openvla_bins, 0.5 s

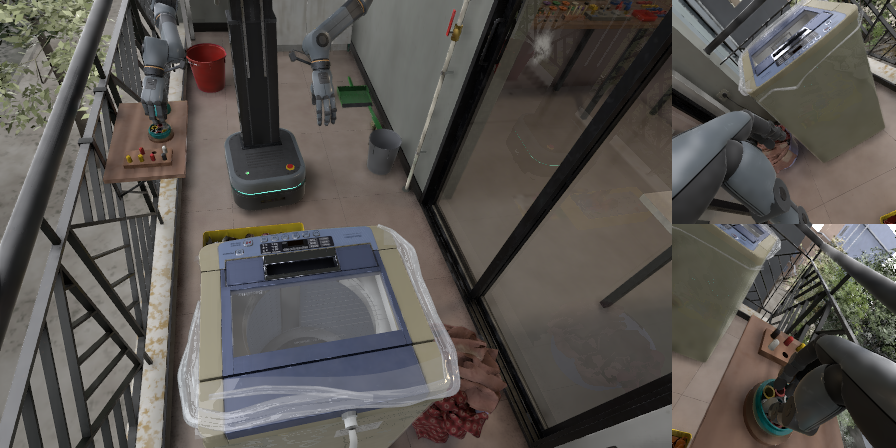R -606 -369 1378, -8 69 72, -4 72 -69, 16, tips 17 31 124, 25 63 125, 6 63 124, -13 40 66. L -60 -393 1380, -9 63 77, -29 -76 58, 96, tips 17 13 122, 29 -106 123, 6 -107 125, -18 -107 121. Base. Camera 1770, 9 -63 -77

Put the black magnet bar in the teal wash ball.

149 184 75 128 128 128 42 128 128 128 128 128 128 128 128 128 128 128 129 128 128 128 128 128 128 255 128 128 128 128 128 128 128 128 128 128 128 128 128 128 128
